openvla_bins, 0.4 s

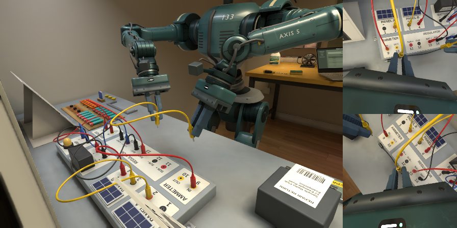R -45 7 595, 19 98 -9, -96 17 -24, 12. L 58 40 495, -42 89 19, -34 -34 88, 12. Base. Camera 397, -7 -92 -39

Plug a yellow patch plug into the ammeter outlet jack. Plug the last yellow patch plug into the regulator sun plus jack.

140 183 102 100 134 120 0 109 174 132 118 118 154 0 128 128 128
